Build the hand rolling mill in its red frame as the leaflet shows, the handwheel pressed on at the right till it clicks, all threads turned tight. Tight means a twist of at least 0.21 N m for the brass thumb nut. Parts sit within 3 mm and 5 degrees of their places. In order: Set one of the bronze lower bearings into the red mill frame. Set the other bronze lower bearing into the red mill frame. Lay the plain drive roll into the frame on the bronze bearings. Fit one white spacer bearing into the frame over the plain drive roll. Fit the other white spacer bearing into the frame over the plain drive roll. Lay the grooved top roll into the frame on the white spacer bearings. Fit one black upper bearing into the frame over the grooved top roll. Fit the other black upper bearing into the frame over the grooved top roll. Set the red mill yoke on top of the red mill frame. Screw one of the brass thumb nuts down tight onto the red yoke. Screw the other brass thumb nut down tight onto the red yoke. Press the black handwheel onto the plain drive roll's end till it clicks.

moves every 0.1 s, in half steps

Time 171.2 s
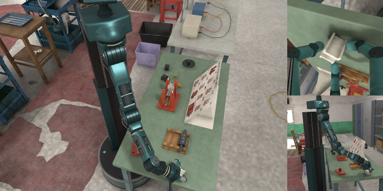C548 R544799370545583533429510569052t500466652i530517652m470518652e480731420

Rt500505500i496497500m504498500
Rt500505500i496497500m504498500
Rt500501500i499500500m501500500
Rt500504498i495497498m504498498
Rt500506497i493496497m507496497
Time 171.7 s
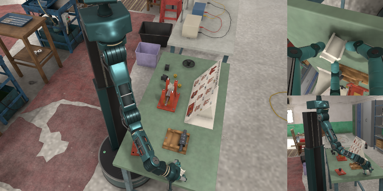C548 R544799370545583533429510569047t500469653i528516653m472516652e480731420

Rm506496498
Rt500507498
R500500500
hold
Ri495496499
hold
R500498500i496496499m503497499
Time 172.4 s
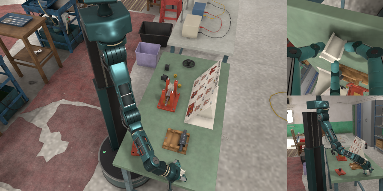C548 R544799370545583533429510569043t500469652i526515652m475515651e480731420

R500488500i496496498m503497499e500486500
R500470500i496496498m503497499e500468500
R500454500i496496498m503497499e500458500
R500450500i495497498m505497498e499458503
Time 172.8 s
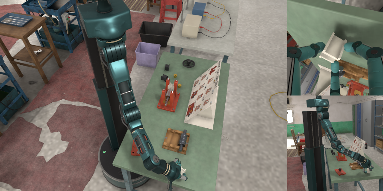C548 R544794370545583533429510569043t500469652i525515652m475515651e480726420

R498456501e499460503
R500466500e501458497
R500484500e501474497
hold
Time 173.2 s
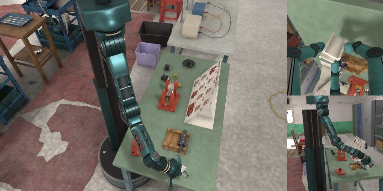C548 R544786370545583533429511569042t500468652i525514651m475514651e480718419

hold
hold
R500498500
R501496502
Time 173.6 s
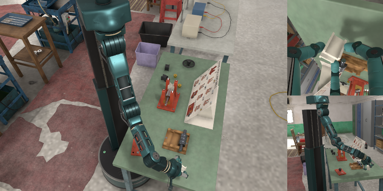C548 R544787370545583533429510569042t500468652i525514651m475514651e480719420

R499486510500494500500
R498474520500486500500
R498462539500476500500
R499458559500466500500
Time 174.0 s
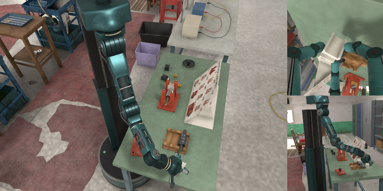C548 R543782374541583537422511562042t500468652i525514651m475514651e479720422

R498458581500460500500
R498456593500456500500
R498458600501452502500
R499460602503452501500
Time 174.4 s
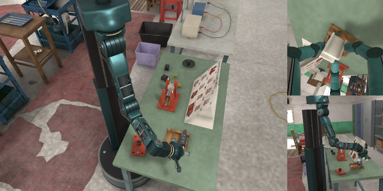C548 R543773393527584547407510535042t500468652i525514651m475514651e478723430

R499462604503452501500
R499464604502452499500
R497466605502452499500
R497466605502452499500
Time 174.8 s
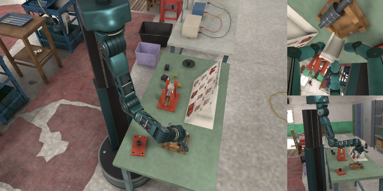C548 R542766413511584553401510505042t500468652i525514651m475514651e479725437

R500468606503452501500
R500470606503452501500
R498472607503452501500
R499472609502452499500
